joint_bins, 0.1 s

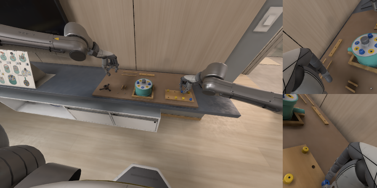R joints 60 66 -63 122 54 -58 47, 637 -192 41, 2 1 -100, 88 48 2, 3, tips 16 36 135, 18 62 136, 7 48 74, -11 43 65. L joints 112 86 -110 127 83 -39 38, 596 260 169, 0 0 -100, -85 52 1, 19, tips 14 -26 134, 16 -75 135, 7 -47 80, -11 -43 72. Torso joints 540. Base. Head 9 45. Camera 135 13 480, 69 11 -71, 15 -99 0

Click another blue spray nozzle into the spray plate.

130 128 129 129 131 127 128 0 128 128 128 128 128 128 128 128 127 128 128 127 128 128 128 128 128 128 128 46 128 128 128 128 128 128 128 128 128 128 128 128 128 128 128 128 128 128
